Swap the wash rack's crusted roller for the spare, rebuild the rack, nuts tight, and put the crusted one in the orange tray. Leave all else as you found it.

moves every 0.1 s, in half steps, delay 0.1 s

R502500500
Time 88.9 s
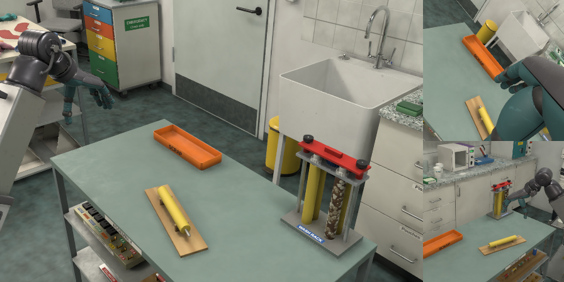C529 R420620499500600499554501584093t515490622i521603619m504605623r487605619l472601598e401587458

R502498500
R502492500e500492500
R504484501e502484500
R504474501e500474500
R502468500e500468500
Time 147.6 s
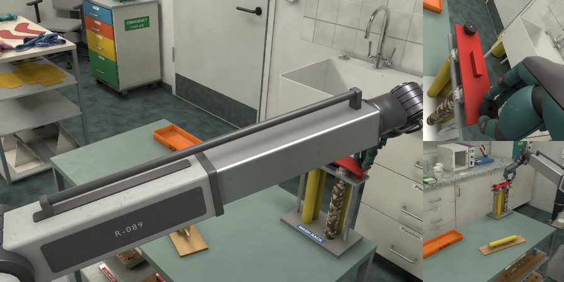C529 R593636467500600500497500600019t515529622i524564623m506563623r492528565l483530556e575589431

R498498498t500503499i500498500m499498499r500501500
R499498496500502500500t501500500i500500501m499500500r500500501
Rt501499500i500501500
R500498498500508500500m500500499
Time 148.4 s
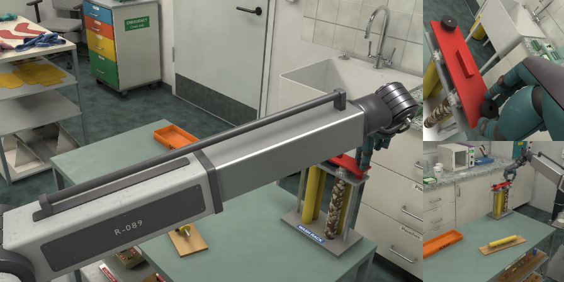C529 R592636467499600500540501592028t515525622i524569624m505568623r493528566l483530557e563589431

R500498498500590498500t500498500m501504500l499500507
R500498500500590498500r499500505l499501509
R500498500500590498500t500501500r500501503l500501506
R502498500498586498500r500501503l500502505
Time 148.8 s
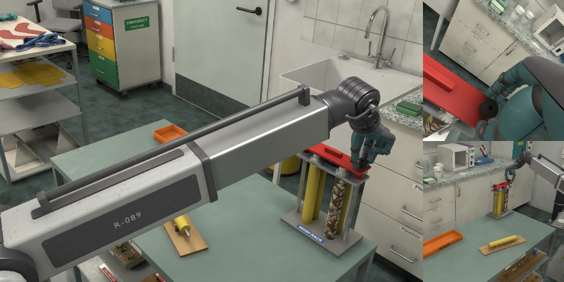C529 R592636467498600500588501548034t515523622i524571623m506572623r492529574l482531566e549590439

R502498500498554498500r500501502l500501502
Rr500501502l500501502
Rr500501502l500501502
hold
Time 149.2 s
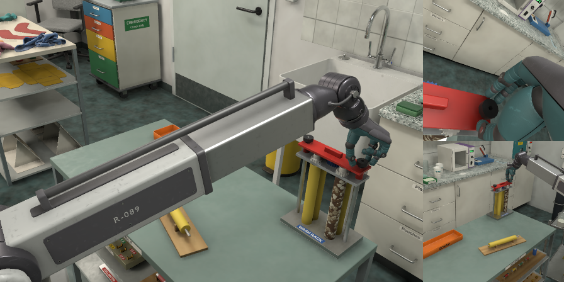C529 R592636467499600500597501526033t515523622i524571623m506572623r492531577l482532569e546590444

Rt500502500i499495500m500498500l501500502
R502500498t500505500i499491500m500494500
R504502499t500509500i500491499m500491500
Rt500510500i500493499m500494500
R502500498500492500500t500504500i500498500m500494500
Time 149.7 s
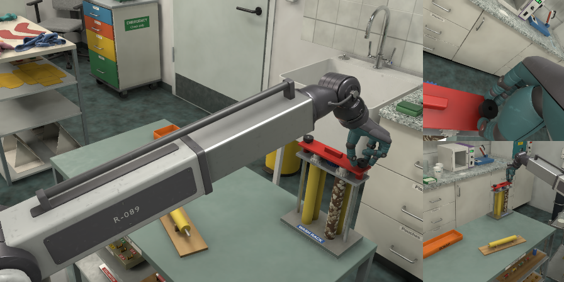C529 R593636467500600500597501526022t515528622i524564623m506566623r492531578l482532571e546590444

R500500498500464500500t500505498i499496499m500497498
R500502498500434500500t501510496i499493499m500494497r500499496l501500497
R502502498500420500500t500513495i499491498m500493496l501499496
R502500498500416500500t500514495i499491498m500492497r500499496l502499496
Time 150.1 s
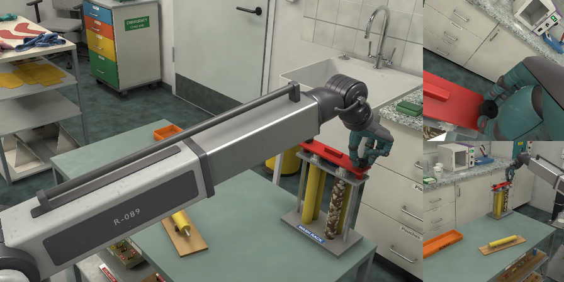C529 R592636467500600499583501556020t516529622i524564623m506565623r492531577l482532569e551590436

R502500498502416500500r500499496l502499496
R502500498502420502500r500499496l502499496
R502500498502450502500r500499496l501499496
R502500498502480500500r500499496l501499496
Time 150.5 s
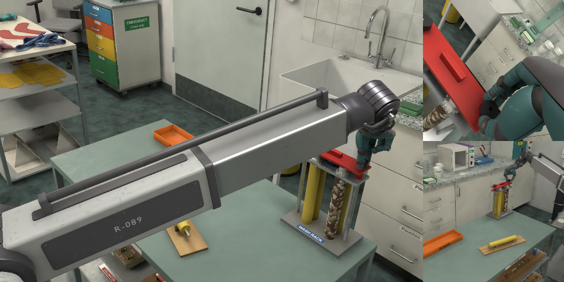C529 R593636467500600499539501592019t515529622i524563623m506565623r492530572l484530563e563589431

Rr500499496
Rr500499496l500500498
Rr500499496l500501498
hold
R500498498t501514495r500500496l500501499
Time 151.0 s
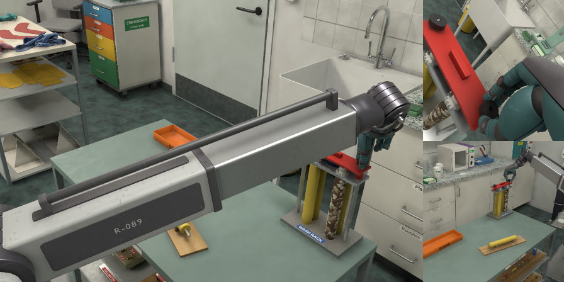C529 R593636467500600500536500593019t515529622i524563623m506565623r492528567l484530558e564590430

R500494498
R500492498
R502492498
hold
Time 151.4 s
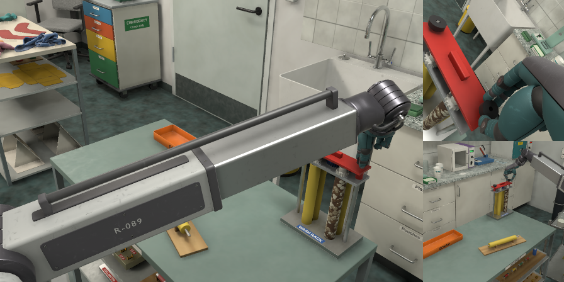C529 R593634467500600500536500593019t515529622i524563623m506565623r492528565l483531557e564588430

Rr499501498l501500500
R500498500
hold
hold
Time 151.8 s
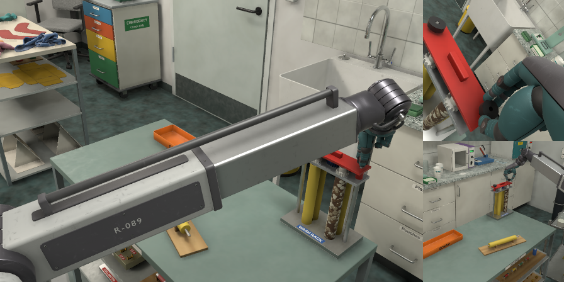C529 R592634467500600500536500593019t515529622i524563623m506565623r492529565l483531557e564588430

R502492498
R498482500
R477474501
R449472507
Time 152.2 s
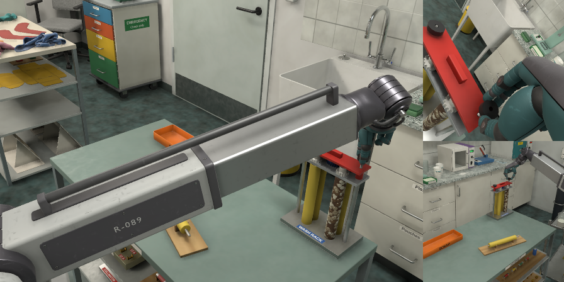C529 R591631467500600500536500593019t515529622i524563623m506565623r492529565l483531557e562585431

R423488516
R404508526
R398524533
R401532539500500502500
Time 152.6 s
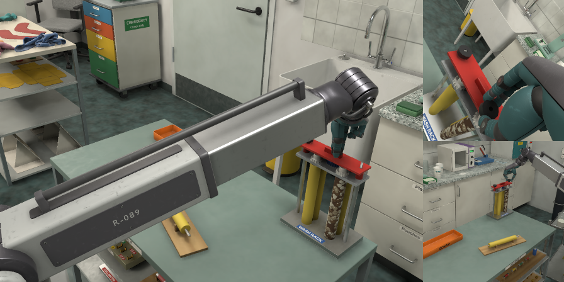C529 R572632473500600500536500593019t515529622i524563623m506565623r492529565l483531557e544587435

R408540545
R411546548
R417552551t502514495i498492498r500500498
R420554554
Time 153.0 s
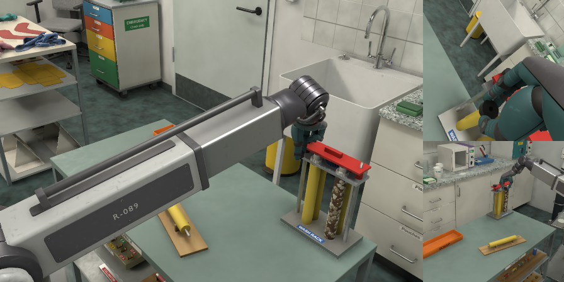C529 R550643485500600500536500593019t516529621i524563623m506565623r492529565l483531557e526595443

R426558555
R430560558
R433564561
R435564561
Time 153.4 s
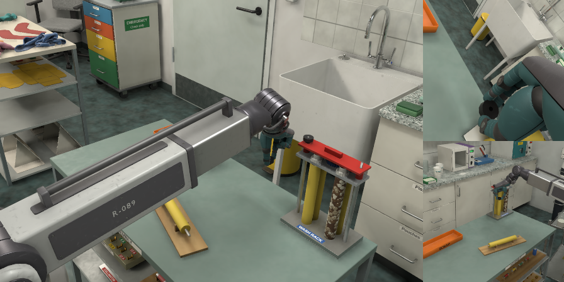C529 R535656499500600499536501593019t516529621i524563623m506564623r492529564l483531557e512606454

R439568562
R445568563
R448570566
R452572567
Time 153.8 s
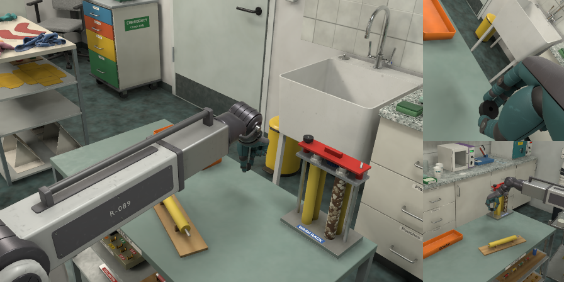C529 R524669512500600499536501593019t516529621i524563623m506564623r492529564l483531557e502619466

R454574568
R458574568
R462576569
R469574567502500500500
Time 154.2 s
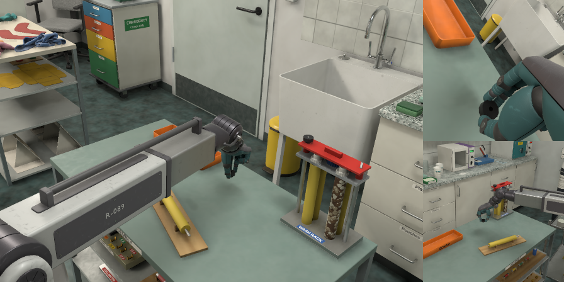C529 R515686527500600499536501593019t516529621i524563623m506564623r492529564l483531557e495632480

R479564549
R490550528
R498532510
R502516502
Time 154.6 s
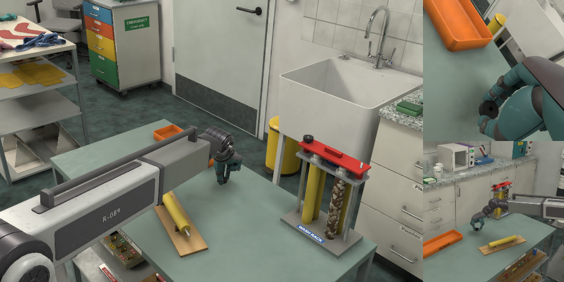C529 R512697534500600500536500593019t516529621i524563623m506564623r492529564l483531557e493642487

hold
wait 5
R502498500
hold
hold
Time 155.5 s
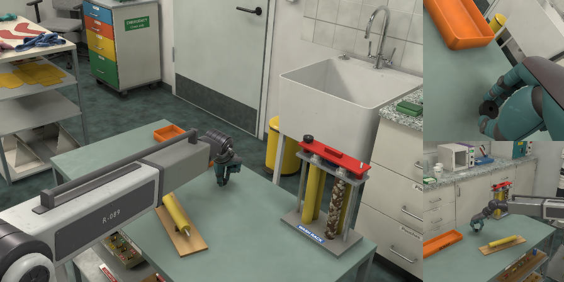C529 R512698535500600500536500593019t516529621i524563623m506564623r492529564l483531557e493643487

R502500498
hold
R502502498
R502504498
R502506498
R500508498
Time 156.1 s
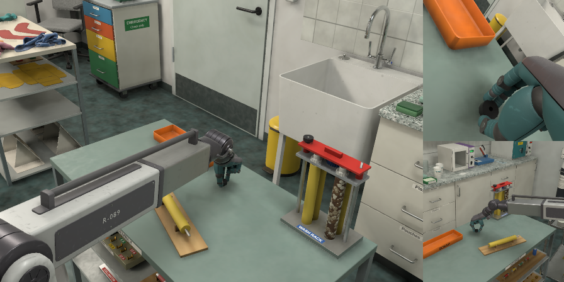C529 R512699535500600500536500593019t516529621i524563623m506564623r492529564l483531557e493644487

R500510500
R502510500
R502510498
R502510498
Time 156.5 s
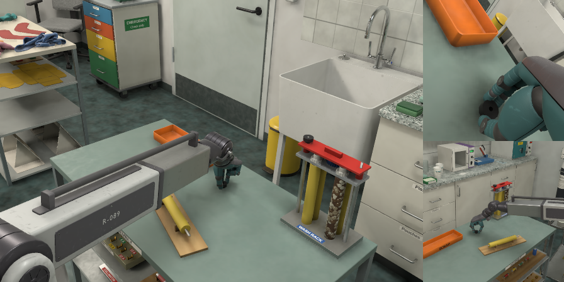C529 R512701535500600500536500593019t516529621i524563623m506564623r492529564l483531557e493645487

R502498498
Rt500514496m499494498
hold
hold
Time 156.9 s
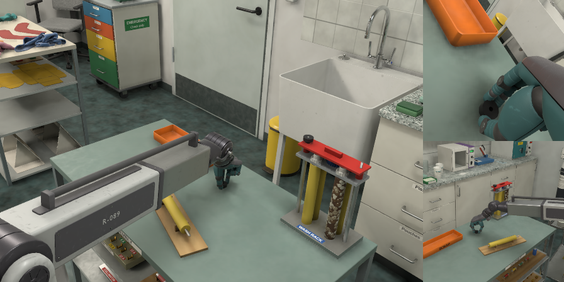C529 R512701535500600500536500593019t515529621i524562623m506564623r492529564l483531557e493645487

hold
hold
R504500499t501509497i499495499m500495498r500500499l500500501
Rt500502500i500499500m500499500l500500501
R502500498t500499500i500501500m500501500r499500500l501500500
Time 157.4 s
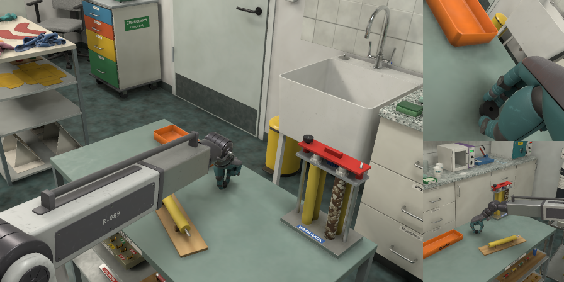C529 R513701535500600500536500593020t515529622i524563623m506565623r492529564l483531557e493645487

Rr499500500l501500500
Rt500499500i500501500m500501500r500500499
R502498498i500501500m500501500r500500499
R502490498t500496500i500504500m500504500
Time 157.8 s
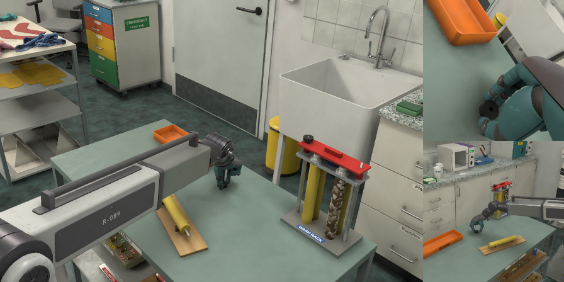C529 R512701534500600500536500593023t515527622i524564623m506566623r492529565l483531557e493645487

R502480498t500493500i500509500m500508500r500500503l500499504
R502468498500506500500t500494500r500499506l500500508
R505458497500514500500t500497500m501504500r499502509l500500507
R516444491500532500500l500502509
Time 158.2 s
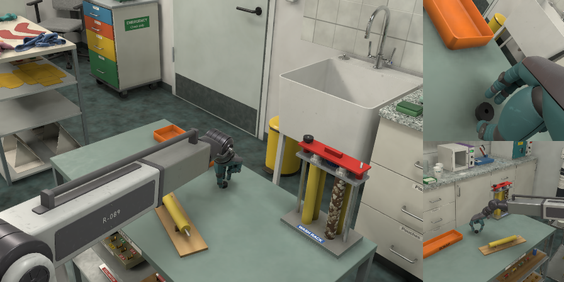C529 R513694534500600500540500591037t515521622i524573623m506574623r492528571l483530563e492640487

R530430486500548500500r499501504
R542418479500552500500r500501503
R548410476500550500500r500501503
R553406473500546500500l500501502
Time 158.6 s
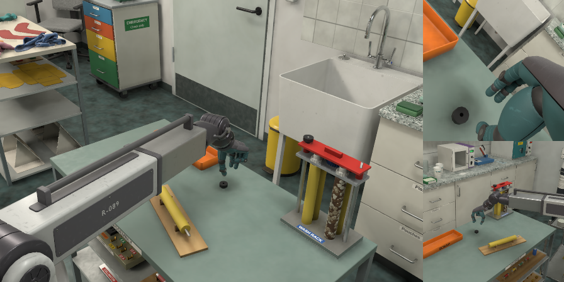C529 R519680531500600500567500575038t515521622i524574623m507574623r492530576l482531568e491626487

R556406471500544500500l500501502
R558408468500542500500l500501502
R561412466500542500500
R564414463498544500500
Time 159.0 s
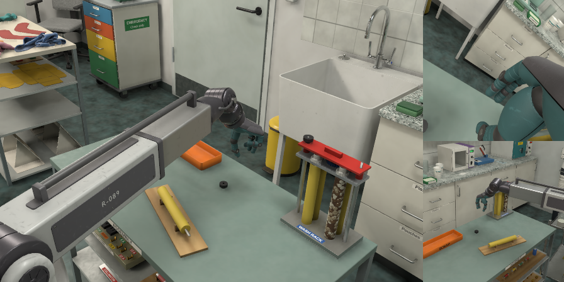C529 R530660524499600501587500550038t515521622i524574623m507574623r491531578l482532570e496609486

R564416463498544500500
R564418459498546500500
R569422456500550500500
R570430454500554500500
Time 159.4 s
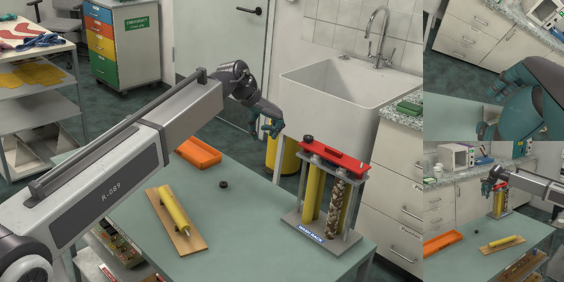C529 R545641515499600501599501513038t515521622i524574623m507574623r491531578l482532570e504594487

R570436454498556500500
R566450453498558500500
R561460456498560500500
R552476460498560500500
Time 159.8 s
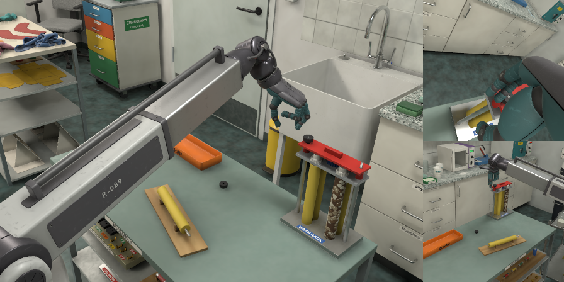C529 R558630505500600501596500471038t515521622i524574623m507574623r491531578l482532570e516584490

R545486465500560500500
R535496473500560502500
R527502479498558502500
R518510485498552502500
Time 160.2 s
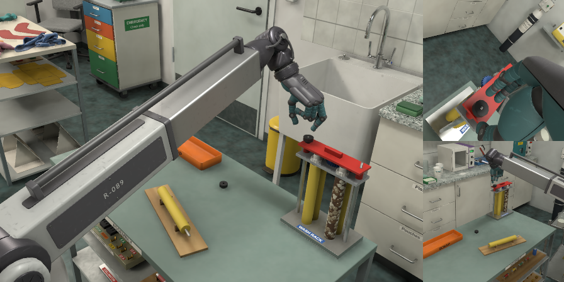C529 R565628500500600501578501437038t515521622i524574623m507574623r491531578l482532570e527582496

R510514492500542500500
R505516495500524500500
R502514498
R502508498
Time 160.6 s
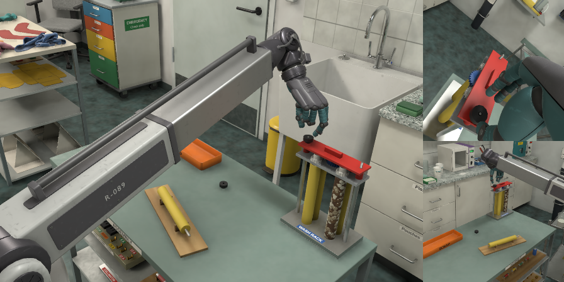C529 R567631498500600501560500420038t515521622i524574623m507574623r491531578l482532570e531585499

hold
hold
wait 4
R498500500
hold
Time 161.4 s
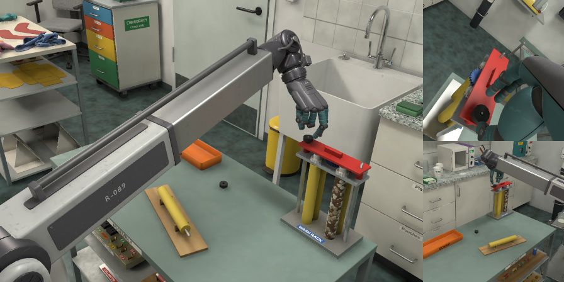C529 R566631498500600501560500420038t515521622i524574623m507574623r491531578l482532570e531585499

hold
hold
R502506498500504502500t500501500m500499500
R502516500498508502500
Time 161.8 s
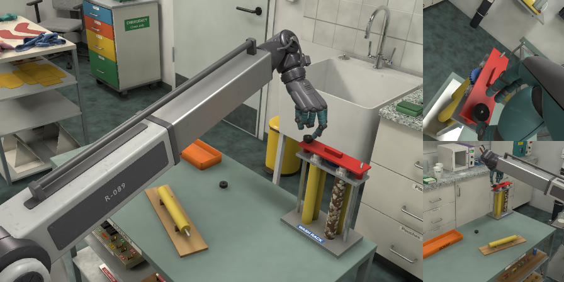C529 R566632498500600500559500419038t515521622i524574623m507574623r491531578l482532570e531585500

R502522500498508500500
R502524500500508500500
R502518498500506500500
R502512498500504500500
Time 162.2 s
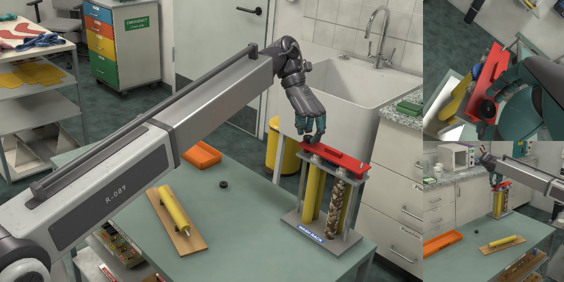C529 R566637499500600499554499416036t515522622i524574623m506573623r491531578l482532570e532590502

hold
hold
hold
Rt500503500i500496500m500496500
R503500497t500507500i500493500m500492500
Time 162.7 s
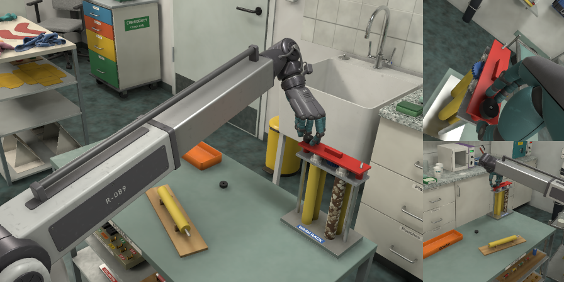C529 R566637499500600499554500416033t515523622i524572623m506571623r491531578l482532570e532590502

Rt500510500i500490500m500490500
R503500497500498500500t500511500m500494500
Rt500499500i500494500m500497500
R500500498500498500500t501506498i499496499m500495498
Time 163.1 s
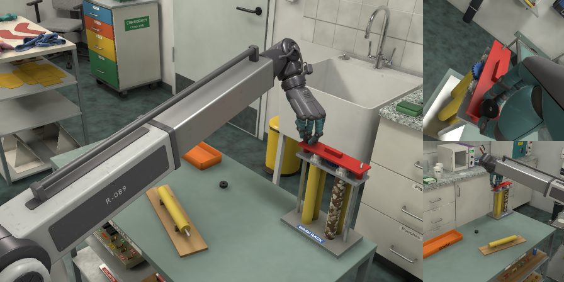C529 R566637498500600499554499416022t515527623i525564623m507565624r491531578l482532570e532590501

Rt502520492i498490497m499488495r500499496l501499498
R500500500502498500500t504533485i497484495m499483492l501499496
R500498498502474500500t504535483i497482494m499482491r500499496l502499496
R500498498500434500500i497482495m499481491r500499496l502499496
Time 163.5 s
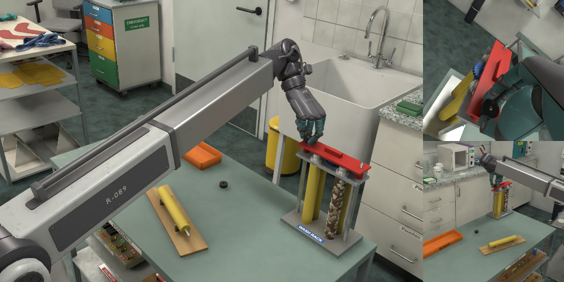C529 R566637498500600500561500421018t516530622i524563623m507564623r492530575l483531566e531590499

R500498498500404500500t503533484r500499496l501500496
R500498498500394500500r500499496l501499496
R500498498500394498500r500499496l501499496
R500498498500392498500r500499496l501500496
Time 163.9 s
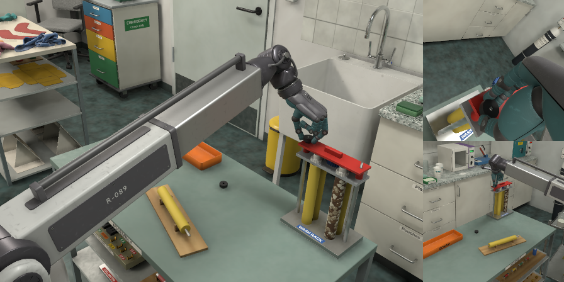C529 R566637498499600499598501482018t516530622i524563623m507564623r492529571l484530561e522591482

R500498498500392500500
R500498498502394500500r500499496
R500498498502392500500r500500496l500500498
R501498496502392500500
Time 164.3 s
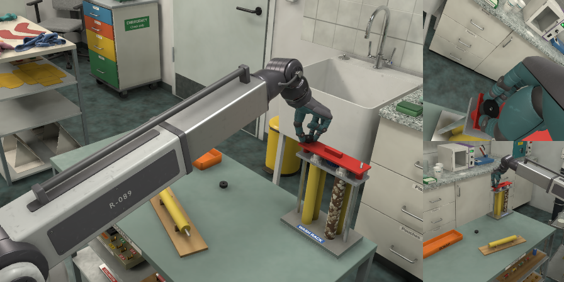C529 R566637498499600498582501557018t515530622i524563623m507564623r492528567l484531558e528591464

R503498497502392500500
R502498498502394500500r500500497
R500498498502394502500
R500498498502394502500
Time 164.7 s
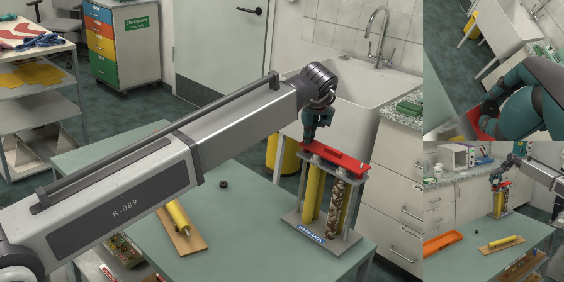C529 R566637499500600499517501599018t515530622i524562623m507564623r492528565l484531556e545590457

R502498498502416502500
R502498498502456502500
hold
Rt503532484i497484495r500501498
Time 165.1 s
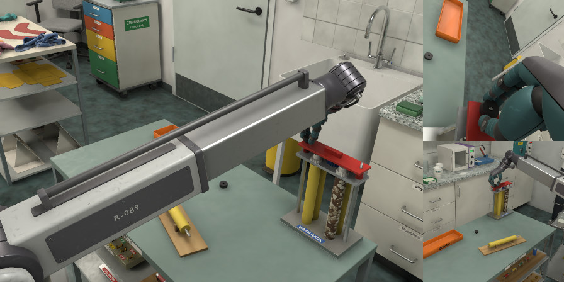C529 R566637498500600500478500598018t515530622i524562623m507564623r492528565l484531556e556590459

hold
Rt501517494i499492498m499491496r500500499
R503496497500502500500t501500500i501500500m500501500r500499500
Rt500499500
Ri499500500
R500498498500524500500t500500499i499500500m500500499
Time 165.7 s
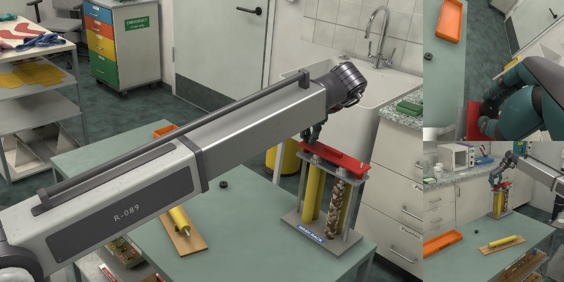C529 R566637498500600500479500598022t515528622i525564623m507566623r492528565l484530556e556590459

R500498498500568500500t500499500i499501500m500501500
R501498496500596500500t500496500i500504500m500504500r500500501l500500501
R501498496500606500500t500493500i499508499m500507500r499500503l499500505
R500498498500606498500t500496500i499508499r499502507l500499507
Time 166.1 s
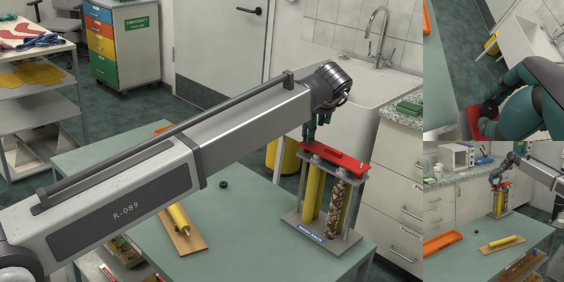C529 R566637498499600499530501595027t515526622i524567623m507569623r492528566l483530557e540590457

R500498500500608498500i500504500m499502500l499501509
R500500502500608498500t500501500i500500501r500501505l500501506
R500500502500608498500i500498500r500501503l500501504
R500498500498606498500r500501503
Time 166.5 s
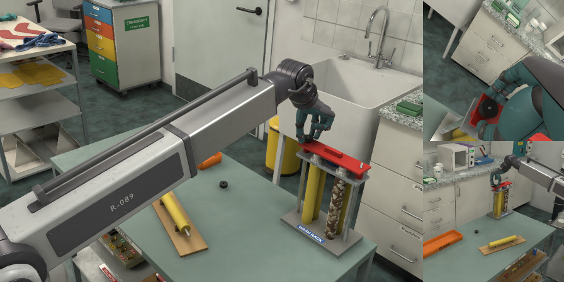C529 R566637498498600500593501536034t515523622i524572623m506572623r492530574l482531566e525590468

R502498500498606498500r500501503l500501502
R502500500498608500500l500501502
R502500500498608500500r500501502l500501502
R502500498498608500500l500501503
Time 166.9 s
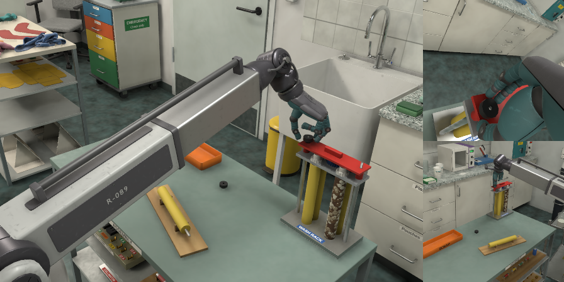C529 R566636498499600501591501459034t515523622i523571623m506572623r492531577l482532568e523590488

R504502499498608502500l500501503
R502502500498584502500
R502500500496542501500
hold
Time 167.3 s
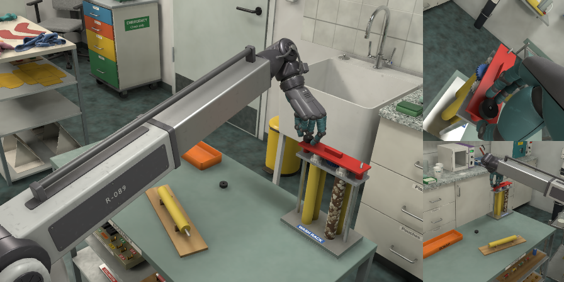C529 R566637499500600501555500416034t515523622i523571623m506572623r492532578l482532570e532590501

hold
R503500497t500501500i500501500m500497499
R503502497t500505500i500497500m500494499
Rt500508500i500494500m500491500
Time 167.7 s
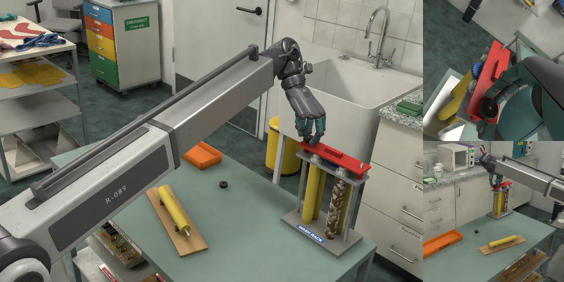C529 R566637498500600499554500416033t515524622i523572623m506571623r492532578l482532570e532590501

R502500498500490500500t500511500i500491500m500491500
R502498498500454500500t500504500i500491500m500496500
R502498498502416500500t500502499i500502500m500499499
R500500498502398500500t501508497i499500500m500496498r500499497l501500498
